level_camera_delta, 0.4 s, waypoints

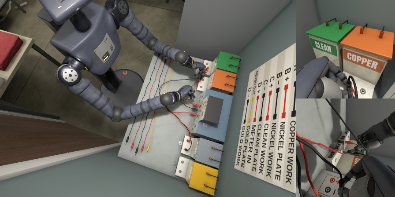R 239 869 243, 78 57 -26, 31 0 95, 1, tips 16 35 124, 16 57 126, 7 45 62, -10 43 56, -22 42 51. L 303 880 374, 25 82 -52, -89 -1 -45, 0, tips 15 -37 124, 16 -59 126, 7 -45 63, -10 -43 56, -22 -42 51. Base. Camera 975, -5 97 26, 100 5 0

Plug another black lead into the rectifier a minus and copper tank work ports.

R500503499500500500499t503512496i502487495r500500500l501499501 L500491501500500500499t501488496i502514495m500500500r500501500l501500500 B500500500
